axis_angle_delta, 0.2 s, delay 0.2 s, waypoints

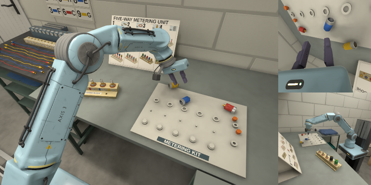R 654 -220 137, -9 -51 -85, 1 86 -51, 36. Base. Camera 118 -313 599, 63 33 -70, 42 -91 -5

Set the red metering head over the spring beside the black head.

position: 1.1 -7.2 0.0; rotation: -0.07 0.56 0.82 27.7
base: 0.0 0.0 0.0
